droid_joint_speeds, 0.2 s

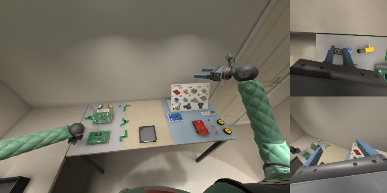R joints 8 47 20 126 -99 66 -14, 674 -432 533, 74 58 -34, 61 -79 -1, 110. L joints 50 71 -90 117 -143 84 138, 544 507 62, 10 48 -87, 98 -20 0, 26. Torso joints 925. Base. Camera 143 -9 841, 74 -8 -67, -11 -99 0

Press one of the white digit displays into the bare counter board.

[0.00, 0.00, 0.00, 0.00, 0.00, 0.00, 0.00, 0.00, 0.02, 0.08, -0.03, 0.13, -0.20, -0.27, -0.53, 1.00, 0.000, 0.000, 0.000, 0.00]
